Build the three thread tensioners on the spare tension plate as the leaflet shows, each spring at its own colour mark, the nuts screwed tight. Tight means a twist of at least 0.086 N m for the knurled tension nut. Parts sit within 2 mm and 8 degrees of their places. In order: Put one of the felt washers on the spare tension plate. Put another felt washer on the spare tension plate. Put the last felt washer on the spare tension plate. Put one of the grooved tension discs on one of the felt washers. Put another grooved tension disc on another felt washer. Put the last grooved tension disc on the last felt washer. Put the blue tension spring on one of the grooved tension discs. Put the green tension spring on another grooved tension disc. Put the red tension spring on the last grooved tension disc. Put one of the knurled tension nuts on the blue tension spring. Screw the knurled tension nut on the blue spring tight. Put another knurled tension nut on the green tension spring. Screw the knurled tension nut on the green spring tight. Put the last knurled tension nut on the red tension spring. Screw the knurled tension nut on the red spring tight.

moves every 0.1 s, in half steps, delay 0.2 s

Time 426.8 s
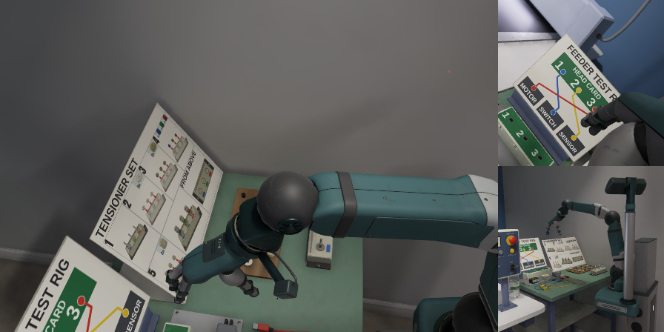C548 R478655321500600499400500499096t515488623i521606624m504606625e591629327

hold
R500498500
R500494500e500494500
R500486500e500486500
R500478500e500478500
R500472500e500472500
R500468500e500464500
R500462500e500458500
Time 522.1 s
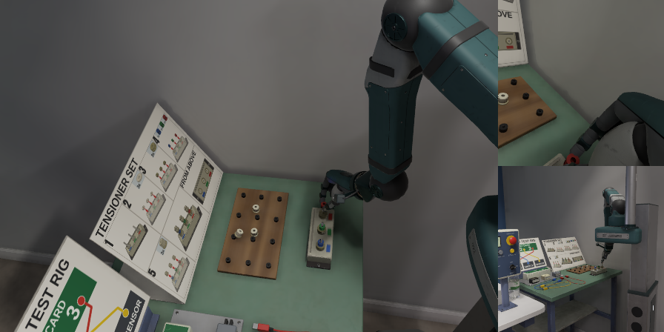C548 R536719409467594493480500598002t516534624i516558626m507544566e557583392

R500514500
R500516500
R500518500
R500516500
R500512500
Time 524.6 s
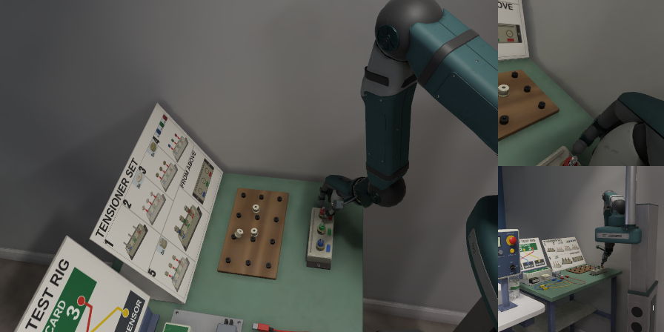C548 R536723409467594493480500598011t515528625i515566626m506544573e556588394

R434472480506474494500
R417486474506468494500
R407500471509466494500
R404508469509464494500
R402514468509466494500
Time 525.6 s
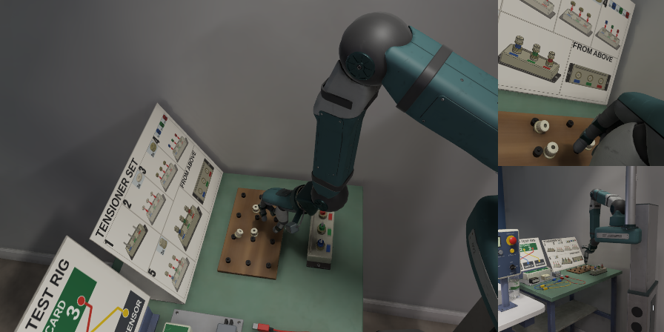C548 R498722397480598493435492576015t515525625i515568626m506544574e540585376

R485510493
R495504497
hold
hold
R494504513
R488512528500502500500
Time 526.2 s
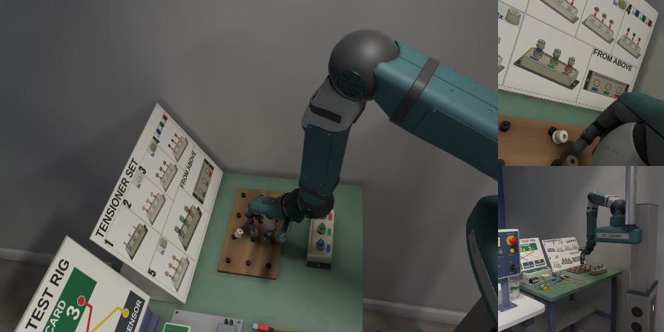C548 R493725395481598494431491571015t515525625i515568626m506544574e536590373

R487522532500504500500
R490530527
R494532517
R497532508
R501524503
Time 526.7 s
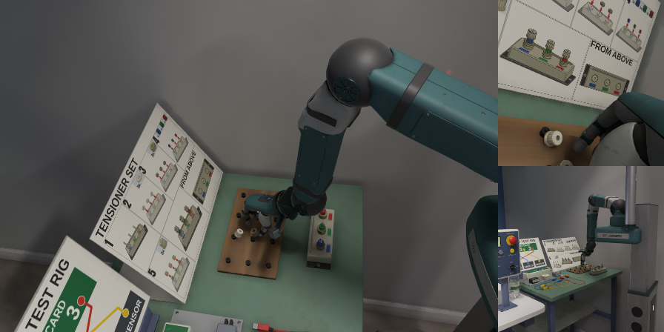C548 R490730401482598494432492573015t515525625i515568626m506544574e536594375

R502516501
R502508501
hold
R500500500
Rt500506500i500493500
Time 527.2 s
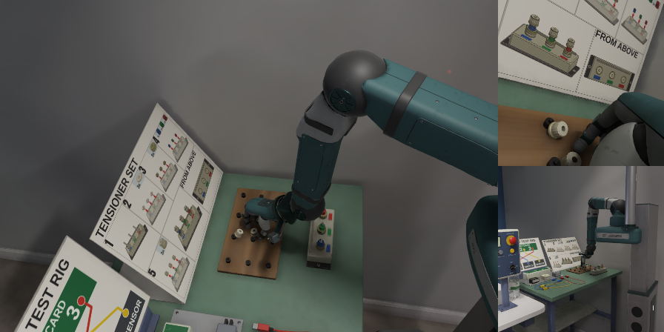C548 R490735401481598494432491573015t515525625i515568626m506544574e535600376

hold
R500502500t500506500i500493500
Rt500505500i501493500
Rt500501500i500496500
Rt501504499i501494498m500500499
Rt501508497i502491496m500500497
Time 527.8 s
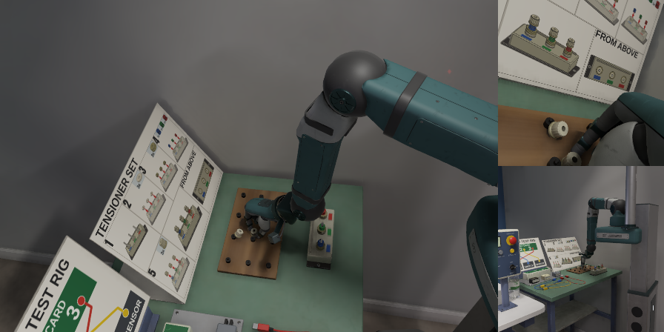C548 R490735401481598494432491573006t515531625i515560627m506544574e535600376

Rt501511496i502489495
Rt501510497i501492497m500500497
Rt500506499i500496499m500500497
Rt500504499m500500497
Rt501505499m500500497
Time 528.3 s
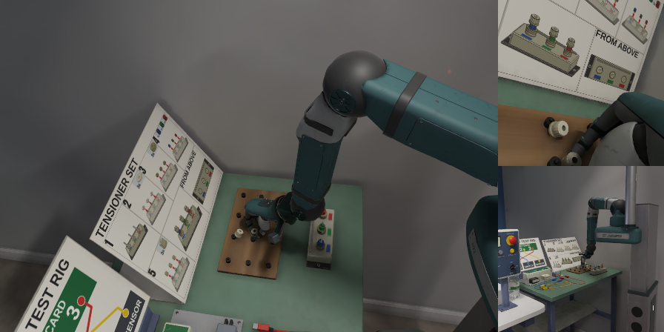C548 R490735401481598494432491573005t515531624i516559625m506544571e535600376

Rm500500497
R500496500
R503482499
R507466497500502500500
R521450492
R537438485500502500500
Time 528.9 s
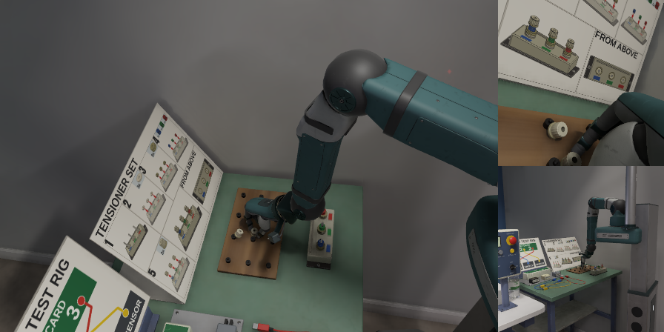C548 R490734401481598494432491573005t515531624i516559626m506544567e535599376

R559434478500504500500
R577440470500506500500t500507498i501494498
R590452464500506500500t500508498i501493498m500500499
R597464461500508500500t500509498i501492498m500501498
R597478461498508499500t501510497i501491497m500500497
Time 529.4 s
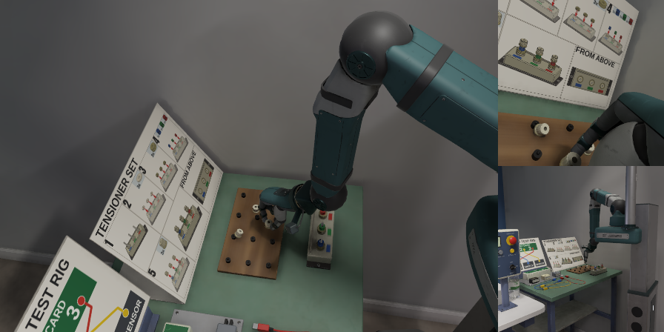C548 R502719397481598495434491575005t515531624i516559626m506544567e540583375

R593490464498508499500i502490496m500500497
R580504470500508500500m500500498
R564516476500506500500
R540522485498504499500t501511497i501491497
R519520493t501507498i500494498
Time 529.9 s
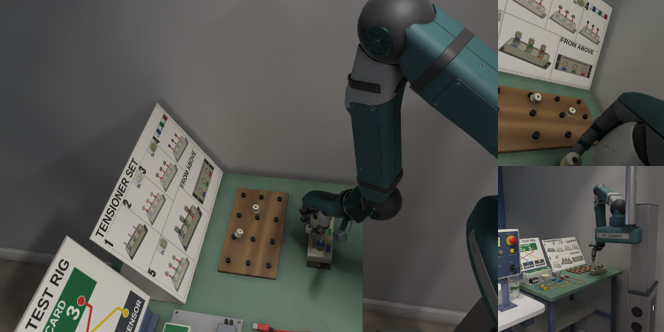C548 R526713388480598497440491579005t515532624i516559625m507545563e545578378

R508512498500502500500t501505499i500496499m500500501
Rm500500502
Rm500499503
Rt501505499
R498502499
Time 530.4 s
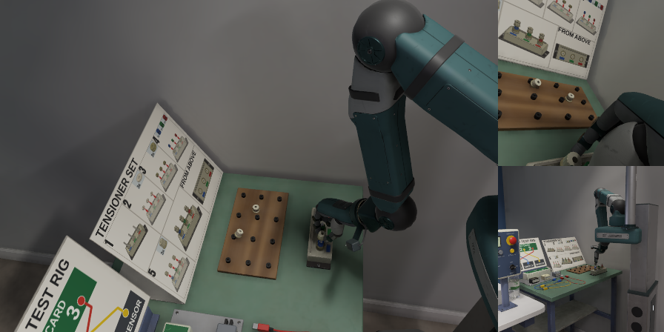C548 R531717386480598497442491581006t515531624i516560625m507545564e545583381

R498506499
R498508499500498500500
R498508499
R498508499
R500510500
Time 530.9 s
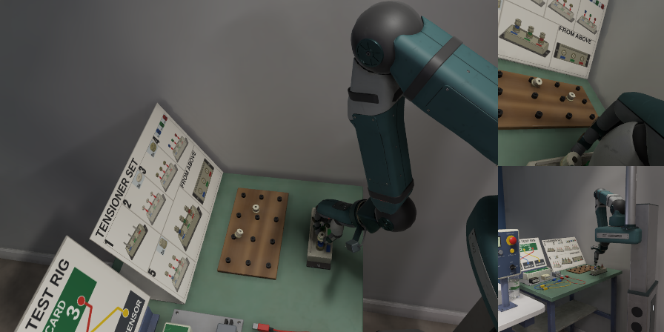C548 R531718385480598497442491581005t515531624i516560625m507544566e544584381

R500512500
R500510500
R499508502
hold
hold
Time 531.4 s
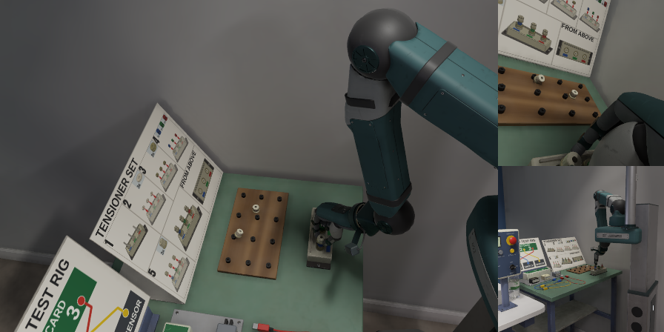C548 R531721385481598497441491581005t515531624i516560625m507544566e543587382

Rt501506499
R500500500t501505499m500500501
Rt501504499i501497499
Rt500501500i500499500m500501500
Rt500499500i500501500m500500499
Rt500497500i499503500
Rt500496500i499504500
Ri500503500
Rt500499500i500503500m500500502
Rm500500505
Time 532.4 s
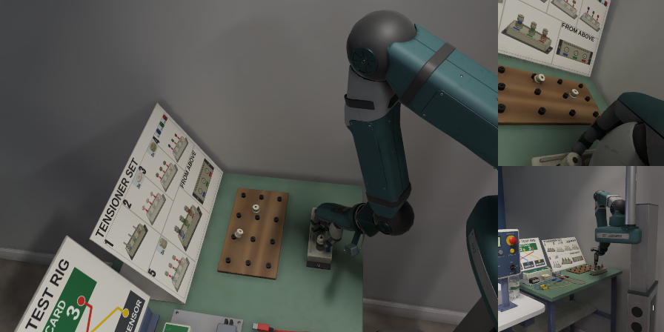C548 R531721385481598497441491581010t515528625i515563625m507544566e543588382

hold
Rm499501504
R500500500501498498500m499500502
R500502500504492493500m500500502
R499502502507484488500m500500502
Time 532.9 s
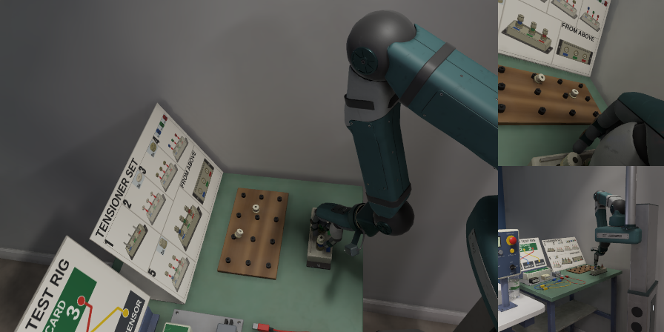C548 R531721385481598497441491581012t515527625i515566626m507544570e543588382

R497502501509480485500m500500502
R496502502509478485500m500500502
R495502516509482485500
R491500530508482484500
R488500516508480484500
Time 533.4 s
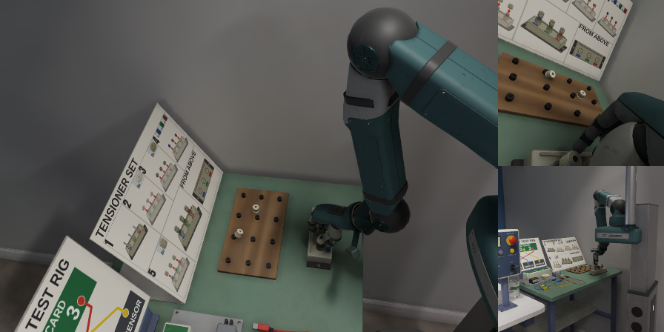C548 R531722386491600501430493571012t515527625i515566626m506544573e543586381

R485500493509474485500t501503499
R484500481509470485500t501505499
R480500478508470486500t502506499
R478500482505478492500t505507499
R482500484t507509499
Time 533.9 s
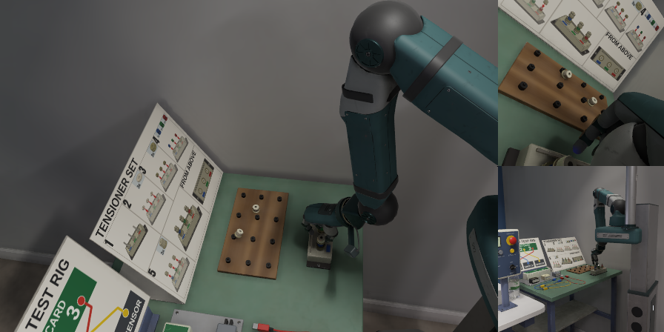C548 R529722387504600509416498555016t512524625i515566626m506544574e543583379

R509498477t508512499
R537500474501502503500t505513498
R538500488502504501500t501506499
R522500507500506500500t498498500
R513502517498508499500t498495501
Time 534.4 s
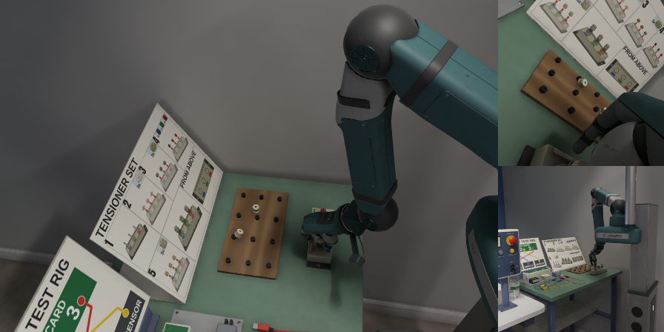C548 R530722382506599512411500546008t518531624i515566626m506544574e541583376

R514502518498508499500t498496501
R520500517500508500500i500494499
R518500516500508500500t499499500i500493499
R488502523500502500500
R457500527500496500500i500496499
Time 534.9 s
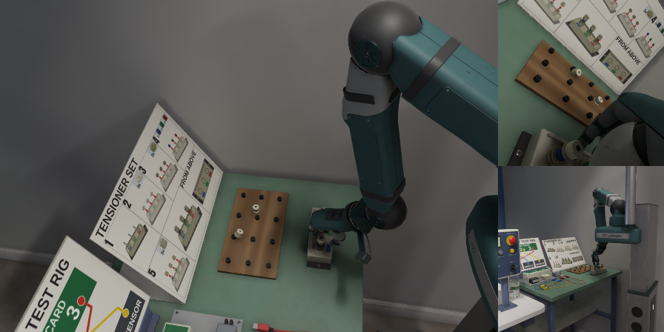C548 R534722385507599512414500551013t516528625i515569626m506544574e544583380

R459500512500494500500i500501500
R479500492500494500500i500502500
R490498482500494500500
R488500481500494500500
R483500482500494500500t506504500
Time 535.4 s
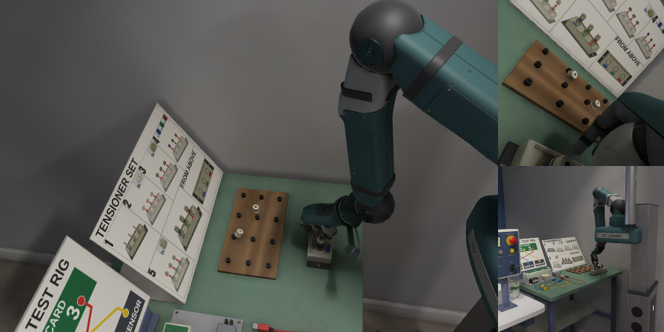C548 R529722388507599512413500550013t512526625i515564625m506544574e543582379

R484498483500494500500t508507499
R511498479499498502500t509510499
R539500475499502502500t506512498
R540500489500506500500t501505499
R521500508500506500500t498499500
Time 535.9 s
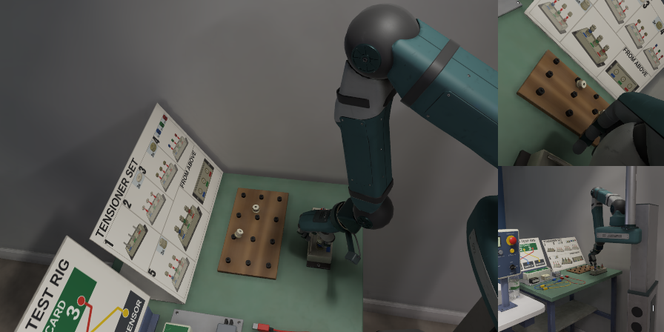C548 R528722383506599512411500546013t517526625i515565625m506544574e541582376

R513502517500506500500t497497501
R516502519500508500500
R520500517500508500500i499495499
R517500515498506499500i500494499
R486500522t499500500i500493499
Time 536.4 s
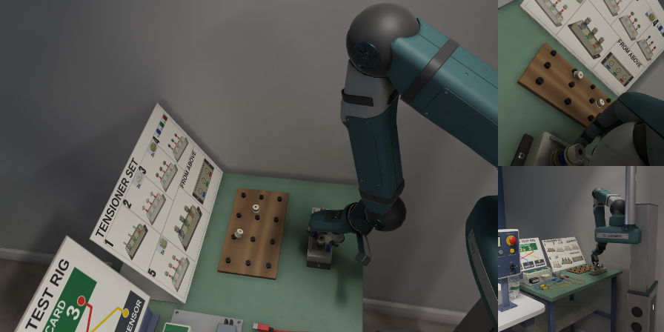C548 R533722384506599512413499550013t516528625i515570626m506544574e543583379

R457500527500498500500
R461500513500494500500i500501500
R479500492500494500500
R490498482500494500500
R488500481500494500500t504503499
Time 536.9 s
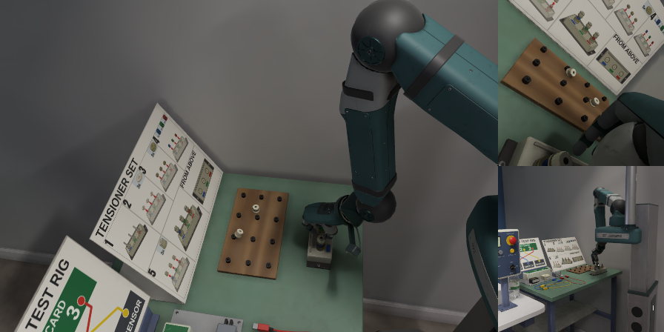C548 R529722389507599511414500551012t514527625i515563625m506544574e544582379

R483500482500494500500t506504499
R484500483502494501500t508507499
R511498479502498501500t508510498
R539498475500502500500t505511498
R540500489500506500500t501505499
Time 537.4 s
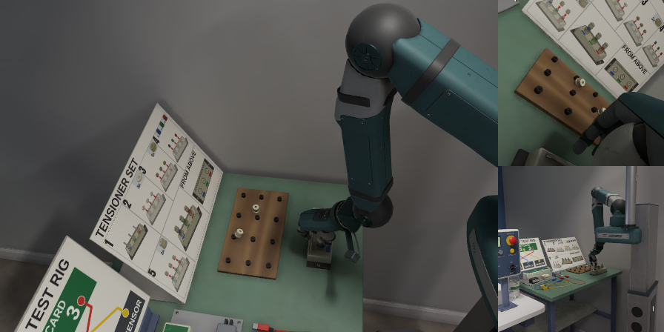C548 R527722384506599512411500546018t514521625i515565625m506544574e541582376

R521500508500506500500t498499501
R513502517500506500500t497497501
R516502519500508500500
R520502517498508499500i500495499
R522500514498508499500i500494499
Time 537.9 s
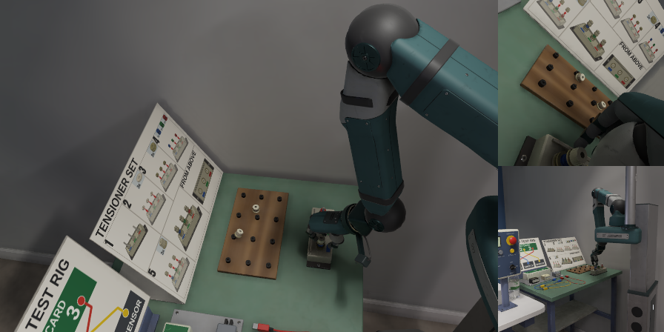C548 R533722383506599512413500549013t517529624i515570626m506544574e542583378

R515500507i500493499
hold
Ri500500501
Ri500502500
R495500504i500502500
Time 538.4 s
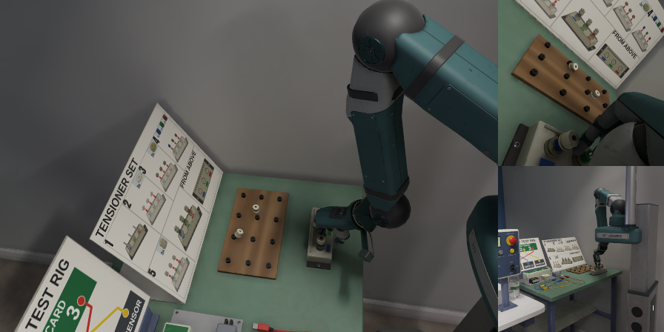C548 R536722386507599511415500553010t516528624i515563625m506544574e545583381

R473500516500498500500
R452500524500496500500
R459498510500494500500
R479498492500494500500
R490498482500494500500
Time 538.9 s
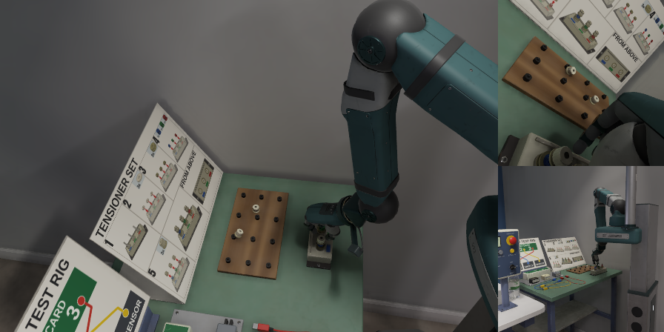C548 R530722389507599511414500552012t516528624i515565625m506544574e544582380

R489500479500494500500
R481500481500494500500t506504500
R483500482502494501500t507507499
R511498479t508510499
R542500474500502500500t505512498
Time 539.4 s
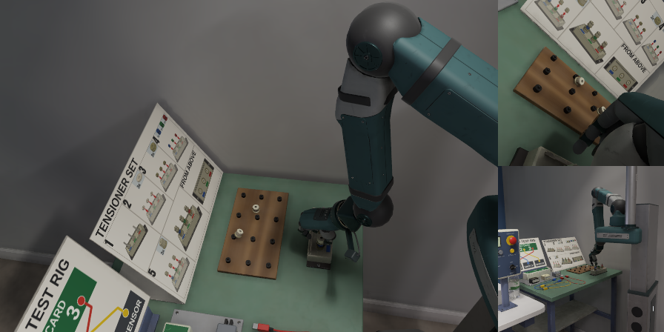C548 R527722385507599512411501547020t512520625i515565625m506544574e542582376

R541500488500506500500t501505499
R521500508500506500500t498499500
R512500519500508500500t497497501
R515502521500508500500i500495499
R520500517500508500500
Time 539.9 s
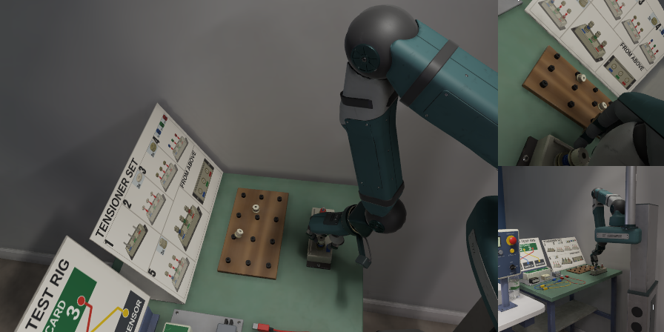C548 R532722383506599512412500548012t517530624i515570626m506544574e542583377

R517500515498506499500i500494499
R487500520i500494499
R457500527500496500500
R461500513500494500500i500500501
R481500493500494500500i500502501
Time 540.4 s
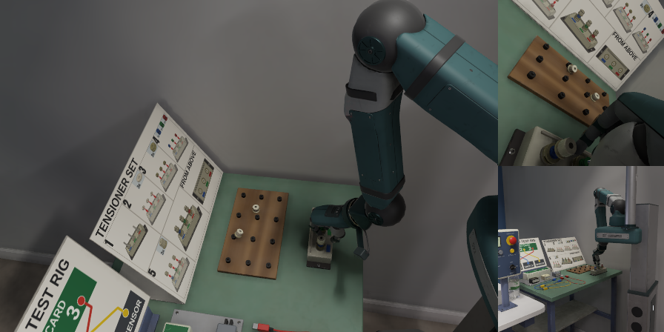C548 R533722388507599511415500553011t516528625i515564625m506544574e544583380

R490498482500494500500i500502500
R488500481500494500500
R483500482500494500500t506504499
R483500482500494500500t507507499
R511498479t508510498
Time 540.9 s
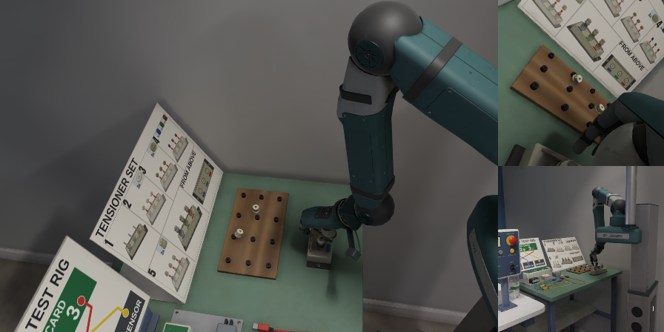C548 R528722386507599512412501547018t510522625i515566625m506544574e542582377

R539498475502502501500t505511498
R540500489501506503500t501505499
R521500508500506500500t498499500
R513502517498506499500t497497501
R514502518498508499500i500495500
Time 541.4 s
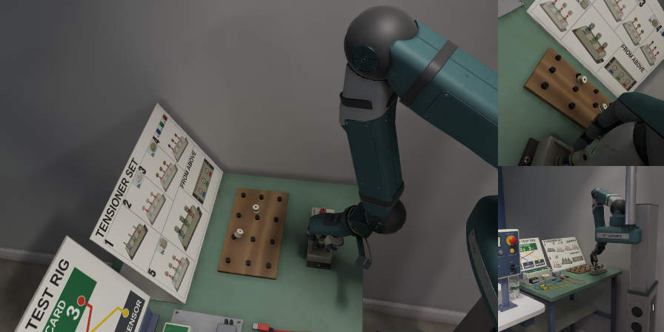C548 R532722382506599512412499548010t518531623i515569626m506544574e541583377

R520500517500508500500i500494499
R517500518500506500500i500493499
R488500523i500493498
R457500527500498500500
R459500512500494500500i500501500
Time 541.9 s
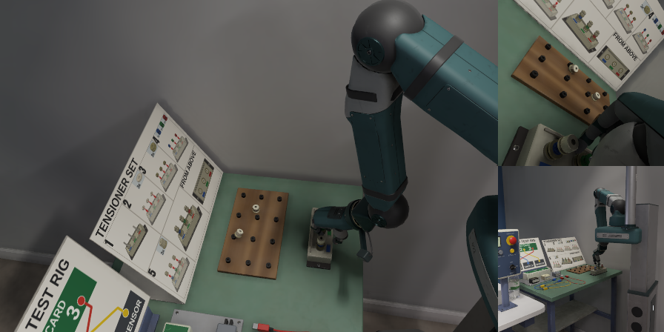C548 R535722386507599511415500553012t516528624i515565625m506544574e544583380

R479500492500494500500
R490498482500494500500i500502501
R488500481500494500500
R483500482500494500500t506504499
R484500483500494500500t508507499
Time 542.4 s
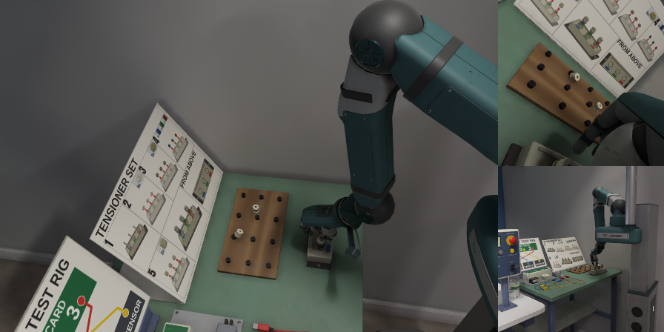C548 R529722387507599512413500549016t510524625i515565625m506544574e543582378

R511498479t508511499
R539498475500502500500t505512499
R540500489499506502500t501505499
R522500507500506500500t498499500
R513502517500506500500t497497500
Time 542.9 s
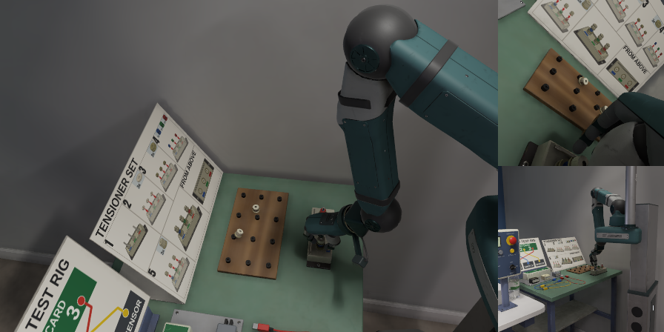C548 R532722382507599512412500547009t518531624i515566626m506544574e541583376

R516502519500508500500
R520502517500508500500t499498500i500494498
R522500514500508500500
R515500507i500494498
Ri500495499
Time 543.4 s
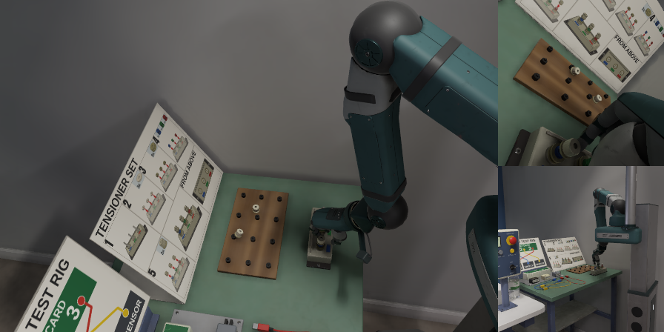C548 R535722386506599512415499552013t516528624i515568626m506544574e544583380

hold
Ri500499500
R497500505i500500501
R473500516500498500500i500501501
R452500524500494500500i500502500
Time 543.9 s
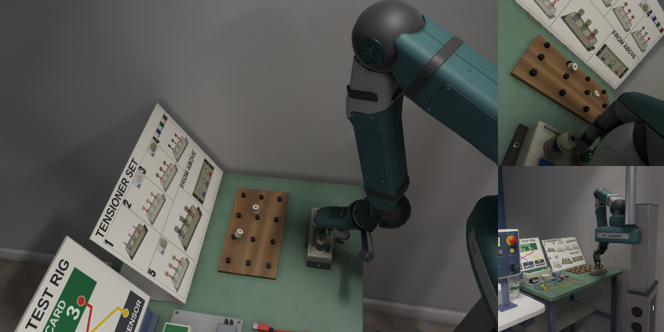C548 R536722386507599511415500553011t516528624i515563624m506544574e545584381

R459500510500494500500i500502500
R480498490500494500500
R488498481500494500500
R487500480500494500500t504503500
R483500482500494500500
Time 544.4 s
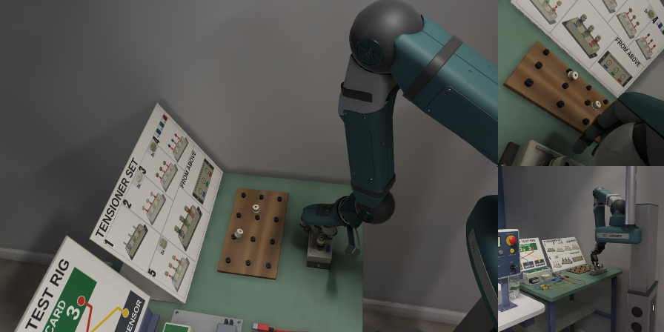C548 R529722388507599512413500549014t511525624i515565625m506544574e543582379

R484500483500494500500t508508500
R511498479t507510499
R539498475500502500500t505511498
R540500489499506502500t501505499
R521500508500506500500t498499500
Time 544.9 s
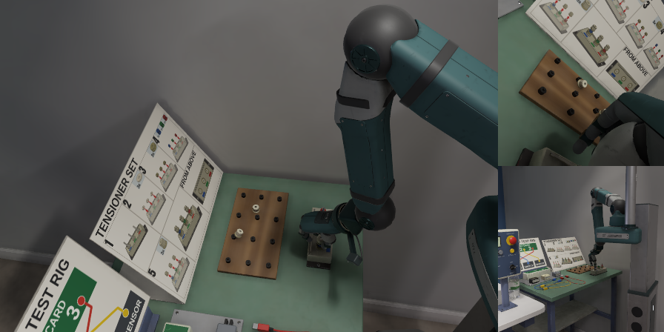C548 R529722383507599512411500546011t517528624i515565625m506544574e541582376

R513502517500506500500t497497501
R516502519500508500500i499496499
R520502517500508500500i500495499
R517500515500506500500i500493499
R486500522
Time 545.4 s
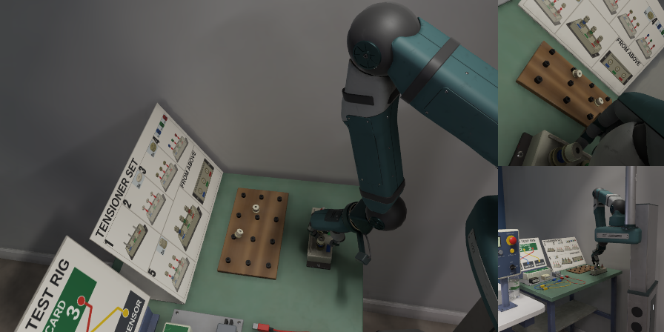C548 R534722385506599512414499551014t516528625i515570626m506544574e543583379

R457500527500498500500i500495500
R461500513500494500500i500501500
R481498493500494500500
R490498482500494500500
R488500481500494500500
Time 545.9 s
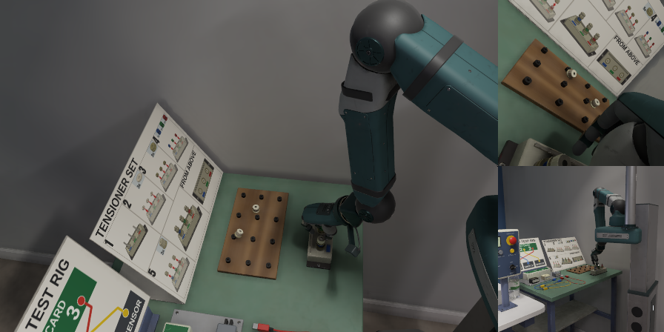C548 R529722389507599512414500550013t513526625i515564625m506544574e544582379

R483500482500494500500t506504499
R482498484500494500500t507507499
R511498479t508510498
R539500475500502500500t504511498
R540500489500506500500t501505499
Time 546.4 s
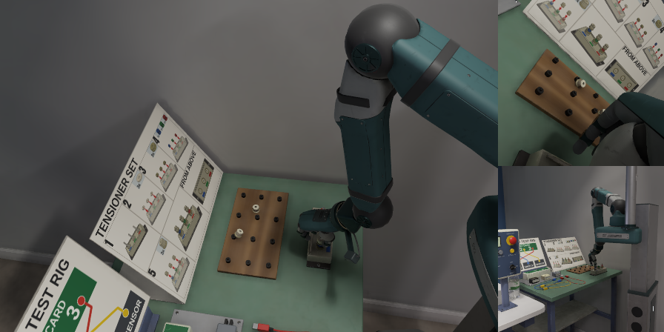C548 R527722384506599512411500546017t516523625i515565625m506544574e541582376

R521500508500506500500t498499500
R513500517500508500500t497497501
R514500518500508500500
R520500517500508500500i500494499
R518502516500506500500
